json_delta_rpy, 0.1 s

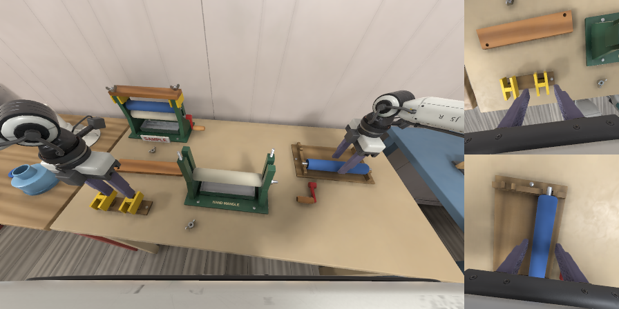R 503 -417 60, 0 0 -100, -99 11 0, 64. L 349 336 123, 0 0 -100, -11 -99 0, 58. Base. Camera 146 0 548, 63 0 -77, 0 -100 0

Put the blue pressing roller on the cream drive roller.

{"right": {"position": {"x": 0.1, "y": 0.4, "z": -8.8}}}
